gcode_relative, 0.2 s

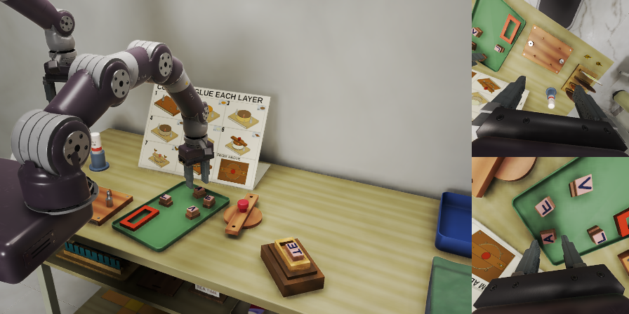R 562 -242 56, 0 0 -100, -82 57 0, 44. L 443 74 297, 0 0 -100, -20 98 0, 94. Base. Camera -508 -716 715, 85 28 -44, 32 -95 1

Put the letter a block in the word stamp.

T1 G91 G1 X-0.1 Y-1.2 Z-0.2
